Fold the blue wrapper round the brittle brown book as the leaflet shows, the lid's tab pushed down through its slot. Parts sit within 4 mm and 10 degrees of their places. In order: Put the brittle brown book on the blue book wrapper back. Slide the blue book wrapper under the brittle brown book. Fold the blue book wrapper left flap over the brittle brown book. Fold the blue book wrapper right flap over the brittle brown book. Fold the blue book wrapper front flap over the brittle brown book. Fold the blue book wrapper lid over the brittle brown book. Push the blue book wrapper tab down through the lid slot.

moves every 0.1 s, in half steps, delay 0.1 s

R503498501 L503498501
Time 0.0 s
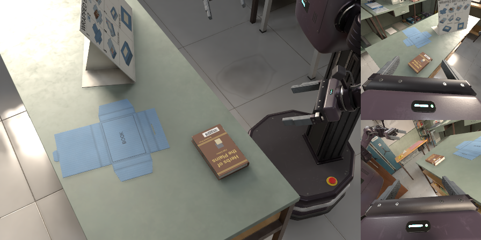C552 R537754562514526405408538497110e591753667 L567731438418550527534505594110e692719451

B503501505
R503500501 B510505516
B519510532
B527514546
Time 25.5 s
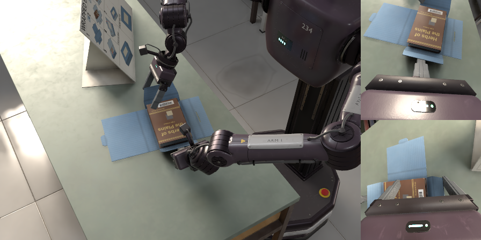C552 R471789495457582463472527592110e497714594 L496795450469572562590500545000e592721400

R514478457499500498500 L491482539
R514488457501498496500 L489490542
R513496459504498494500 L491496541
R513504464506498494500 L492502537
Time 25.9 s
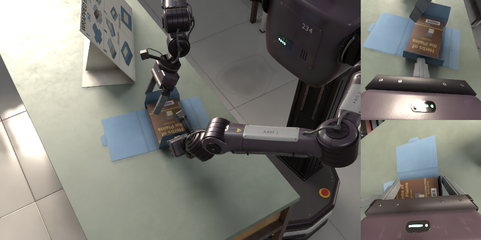C552 R473787486460584464473527592110e491711583 L493792459469572562590500544000e588721402

R512510468506498494500 L494506530
R510516475510496492500 L496508525
R509522478516496490500 L498508518
R507526483520498491500 L500508511
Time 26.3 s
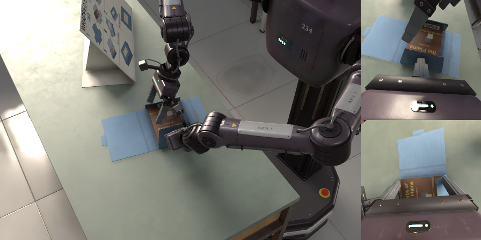C552 R475790480466589471472520594110e488710571 L491794464469572562589500545000e585723404

R506526487523498492500e489490427 L502508506
R506524492523498494500e493490432 L501506504
R504520494520498495500e497496437 L503504503
R504520499516500498500
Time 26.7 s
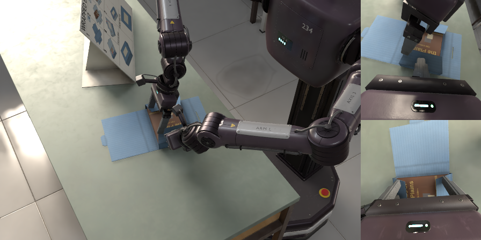C552 R475796478471595486471506596110e486708557 L491796465469572562590500544000e585723404

R502516499511500502500
R503510501
L506498498
R501508502500500500500 L521484486
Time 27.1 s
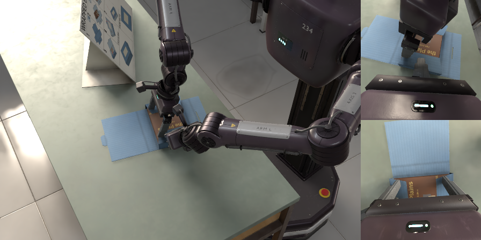C552 R475797478470595491472500596110e486708552 L492796465469572562590500544000e585724404

R505508502 L541472479
R522508507 L566478496500504500500
R541508513e501492497 L586492522500506500500
R548508517e502482495 L596498536502506499500
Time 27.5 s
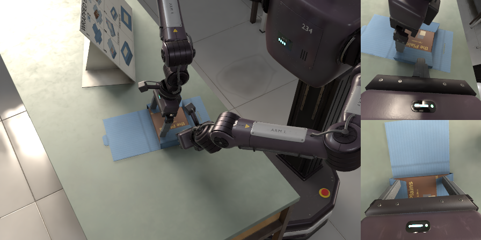C552 R479797478469595491472500596110e486707552 L505792464470572563590500543000e596722397

R546508516e502490493 L597498540502508499500
R527508511 L594498539500508500500
R508508506 L592500537500506500500
R501508504 L587512537500506500500
